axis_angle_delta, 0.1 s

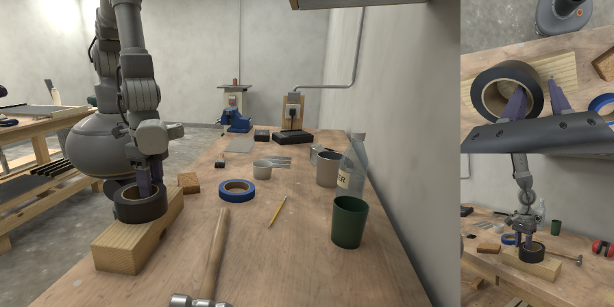R 307 -277 99, 0 0 -100, 0 100 0, 42. Camera 653 -782 388, -26 91 -33, 96 27 -1

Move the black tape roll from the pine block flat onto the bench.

position: 0.0 0.0 0.0; rotation: -0.62 -0.58 -0.53 0.1; gripper: 0.2
